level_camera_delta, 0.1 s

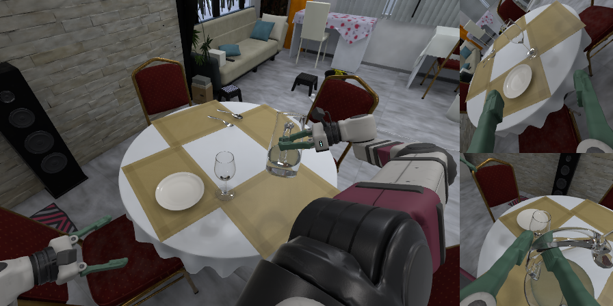R 163 451 539, -90 41 17, 25 14 96, 12. L -287 543 275, 65 44 62, 52 35 -78, 100. Camera 773, 0 67 74, 100 0 0

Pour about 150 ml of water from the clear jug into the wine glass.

R485498490498497503489 L499499498500500500500
